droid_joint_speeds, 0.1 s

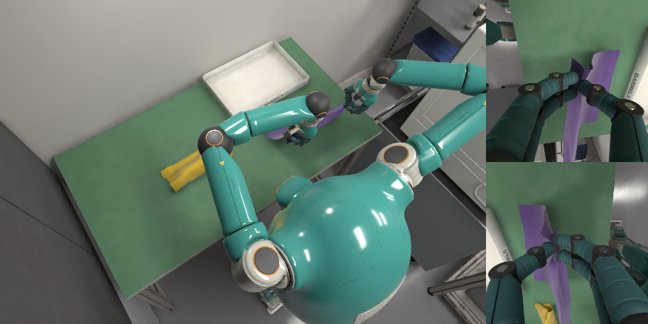R joints 68 118 -59 137 101 -69 -137, 305 -385 169, 17 -1 -99, -98 5 -17, 1, tips 0 -23 144, 12 -6 144, -12 -6 144. L joints 107 12 -69 97 -92 95 104, 317 -145 167, 15 -1 -99, 99 -4 15, 0, tips 0 22 144, 12 6 144, -12 6 144. Torso joints 481. Base. Camera -69 371 1201, 36 -27 -89, -57 -82 2

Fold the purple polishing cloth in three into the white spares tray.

[0.28, -0.42, 0.43, -0.06, 0.07, -0.46, 0.41, 1.00, 0.000, 0.000, 0.000, 0.000, 0.000, 0.000, 0.000, 0.000, 0.000, 0.12, 0.40, 0.14, 0.28, 0.06, 0.17, -0.06, 1.00, 0.000, 0.000, 0.000, 0.000, 0.000, 0.000, 0.000, 0.000, 0.000, -0.001, 0.000, 0.000, 0.00]
